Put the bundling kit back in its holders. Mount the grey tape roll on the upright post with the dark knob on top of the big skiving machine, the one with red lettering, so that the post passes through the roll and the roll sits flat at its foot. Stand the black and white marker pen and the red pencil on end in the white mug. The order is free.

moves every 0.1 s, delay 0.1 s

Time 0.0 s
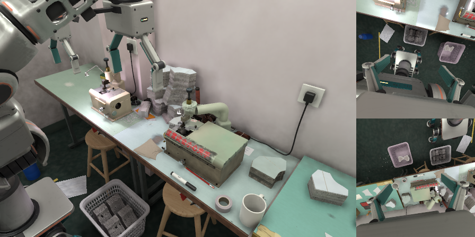C535 R478564379500600500426500567144e420542336 L397589461500600500574500433144e327550501

hold
R502507501501498500500
R506517503502494500500
R512532506504489500500
R517546509506484500500
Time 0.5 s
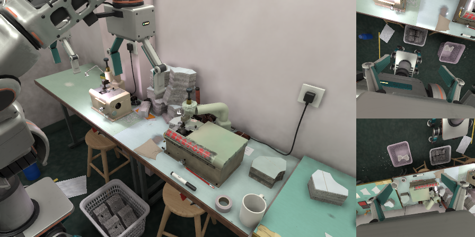C535 R479567380500600501424499564144e422543334 L396589461500600500574500433144e327550501

R520556512507481500500
R521561513508479500500
R522562513508478500500e541555476
R522563513508478501500
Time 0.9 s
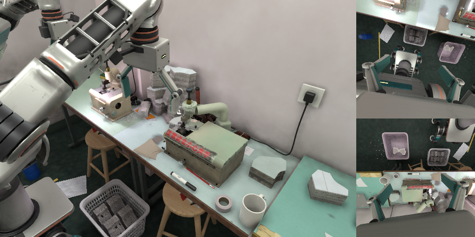C535 R486586384499600509411495546144e434557324 L397589461500600500574500433144e327550501

R522564513508478501500
R522564513508479500460
R522563513508479500460
R522562513508478500460
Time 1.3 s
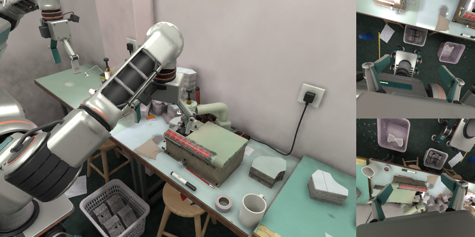C535 R493607388494598517403491520135e447576318 L397589461500600500574500433144e327550501

R522563513508478500460
R522563513508478500460e518542499
R521563513508479500460
R522563512508479500467
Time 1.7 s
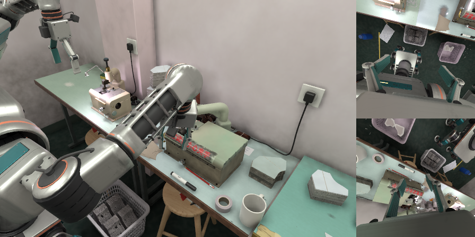C535 R501629393488596524401489493056e454590318 L397589461500600500574500433144e327550501

R522563512508479499500
R522563512509478499500
R521562512509478499500
R521561512509478500500
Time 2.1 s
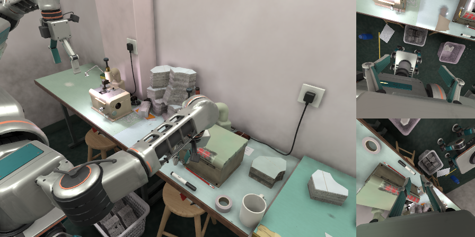C535 R508651397480594529406490467031e459597321 L397589461500600500574500433144e327549501

R520559511508478499500
R520557511508478499500
R519553510508479499500
R517549510508480499500
